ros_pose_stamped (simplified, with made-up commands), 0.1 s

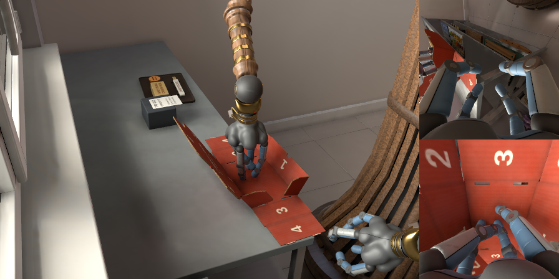R 611 -26 820, -1 1 -100, -74 67 1, 0, tips 0 26 161, 29 5 188, -1 32 189, -29 3 188. L 475 335 793, 20 -74 -65, -78 28 -56, 59, tips 0 43 177, 36 0 177, 0 -35 176, -35 0 177. Base. Camera 1089 982 1675, -28 -78 -56, -94 33 0
right_pose: {position: {x: 0.6109, y: -0.0261, z: 0.8203}, orientation: {x: 0.406, y: -0.914, z: -0.005, w: 0.002}}
right_gripper: {position: 0.0000}
right_thumb: {thumb_x: 0.0000, thumb_y: 0.0262, thumb_z: 0.1609}
right_index: {index_x: 0.0286, index_y: 0.0054, index_z: 0.1883}
right_middle: {middle_x: -0.0012, middle_y: 0.0322, middle_z: 0.1888}
right_ring: {ring_x: -0.0288, ring_y: 0.0031, ring_z: 0.1883}
left_pose: {position: {x: 0.4748, y: 0.3351, z: 0.7932}, orientation: {x: 0.441, y: -0.793, z: 0.408, w: 0.103}}
left_gripper: {position: 0.0593}
left_thumb: {thumb_x: 0.0000, thumb_y: 0.0434, thumb_z: 0.1772}
left_index: {index_x: 0.0355, index_y: -0.0004, index_z: 0.1767}
left_middle: {middle_x: 0.0001, middle_y: -0.0354, middle_z: 0.1765}
left_ring: {ring_x: -0.0352, ring_y: 0.0002, ring_z: 0.1766}
base: {forward: 0.0000, left: 0.0000, turn_left: 0.000}

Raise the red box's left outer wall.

right_pose: {position: {x: 0.6107, y: -0.0280, z: 0.8103}, orientation: {x: 0.408, y: -0.913, z: -0.001, w: -0.001}}
right_thumb: {thumb_x: 0.0000, thumb_y: 0.0282, thumb_z: 0.1590}
right_index: {index_x: 0.0406, index_y: 0.0001, index_z: 0.1910}
right_middle: {middle_x: -0.0022, middle_y: 0.0302, middle_z: 0.1878}
right_ring: {ring_x: -0.0390, ring_y: 0.0054, ring_z: 0.1905}
left_pose: {position: {x: 0.4743, y: 0.3386, z: 0.7822}, orientation: {x: 0.441, y: -0.794, z: 0.405, w: 0.103}}
left_gripper: {position: 0.0659}
left_thumb: {thumb_x: 0.0000, thumb_y: 0.0424, thumb_z: 0.1782}
left_index: {index_x: 0.0421, index_y: -0.0004, index_z: 0.1788}
left_middle: {middle_x: 0.0003, middle_y: -0.0424, middle_z: 0.1786}
left_ring: {ring_x: -0.0416, ring_y: 0.0002, ring_z: 0.1787}
